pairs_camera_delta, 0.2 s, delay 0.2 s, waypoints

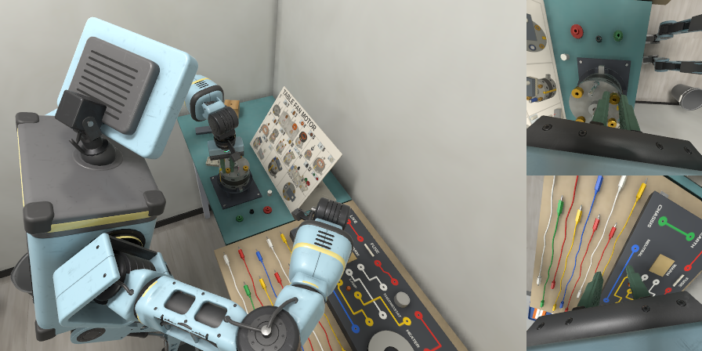R 147 231 846, -3 67 74, 48 -64 60, 42. L -124 -24 1073, -2 67 74, -97 16 -17, 17. Base. Camera 1794, 3 -66 -75

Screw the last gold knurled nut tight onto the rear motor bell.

R: position x=+0 y=+0 z=+0 rotation rx=+0.1 ry=-0.1 rz=+0.1 | L: position x=+0 y=+7 z=+9 rotation rx=+0.4 ry=-0.1 rz=+0.3 grip=-17 | base forward=+0 left=+0 turn_left=+0.0
